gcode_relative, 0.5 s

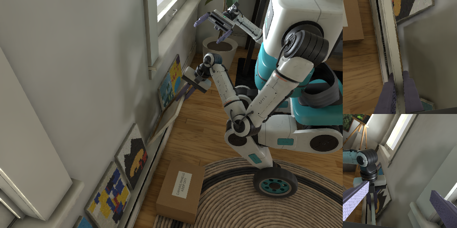R 384 -151 699, 35 93 -7, 88 -30 37, 128. L 453 94 452, 50 7 -86, 86 1 50, 13. Camera 258 943 1148, 20 -71 -67, -96 -27 0

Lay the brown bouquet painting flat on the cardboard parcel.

T2 G91 G1 X-52.4 Y13.8 Z10.8 A0.9 B0.8 C-2.0 S0.1
